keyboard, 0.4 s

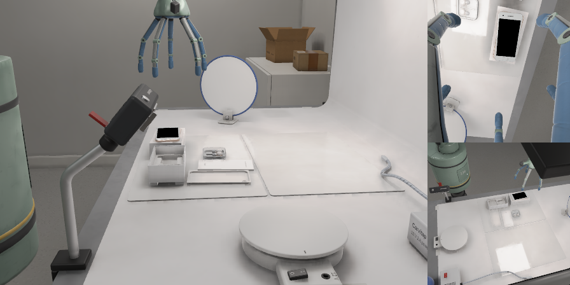R -112 137 1152, 0 100 0, -73 0 69, 175, tips 0 -94 192, 89 -29 192, 55 76 192, -55 76 192, -89 -29 192. Camera 368, 0 29 96, 100 1 0

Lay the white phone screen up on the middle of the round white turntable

> a6 f34 s17 e10 x29 thumb 0 6 0 index -12 3 0 middle -7 -11 0 ring 7 -11 0 little 12 3 0
